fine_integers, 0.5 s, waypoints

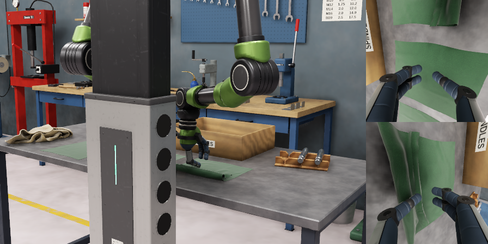R 241 5 48, 57 0 -82, 82 0 57, 20, tips 0 -20 146, 12 18 146, -12 18 146. L 235 233 87, 34 0 -94, -94 0 -34, 20, tips 0 19 146, 12 -19 147, -12 -18 146. Base. Camera -1058 -889 458, 79 59 -17, 60 -80 0
24147,495,4766,18754,18749,5884,2031,0,-1957,14570,1152,1784,14612,-1152,1783,14640,23488,23257,8726,-20254,20336,-3539,2034,0,1932,14565,1151,-1850,14690,-1151,-1774,14642,0,0,0

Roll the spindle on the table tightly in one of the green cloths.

24329,538,4134,18741,18750,5890,2072,0,-1950,14574,1152,1772,14617,-1151,1772,14645,23483,23254,8725,-20253,20335,-3542,2021,0,1994,14600,1151,-1896,14629,-1151,-1763,14647,6,-5,-1
